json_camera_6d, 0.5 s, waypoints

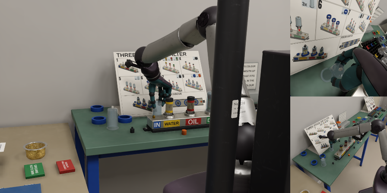R 51 31 1341, -2 97 23, 61 -17 77, 32, tips 15 24 124, 23 72 125, 6 70 125, -10 40 63, -21 39 57. Base. Camera 409, 2 -97 -23
{"arm": {"position": [0.051, 0.031, 1.341], "rotation": [-0.793, -0.158, 0.589, 0.609, -0.174, 0.773], "gripper": 0.032, "thumb": [0.015, 0.024, 0.124], "index": [0.023, 0.072, 0.125], "middle": [0.006, 0.070, 0.125], "ring": [-0.010, 0.040, 0.063], "little": [-0.021, 0.039, 0.057]}, "base": [0.000, 0.000, 0.000]}

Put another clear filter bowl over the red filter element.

{"arm": {"position": [0.053, 0.009, 1.335], "rotation": [-0.792, -0.157, 0.589, 0.610, -0.174, 0.773], "gripper": 0.018, "thumb": [0.017, 0.040, 0.120], "index": [0.022, 0.062, 0.123], "middle": [0.006, 0.062, 0.123], "ring": [-0.010, 0.040, 0.059], "little": [-0.021, 0.040, 0.053]}, "base": [0.000, 0.000, 0.000]}
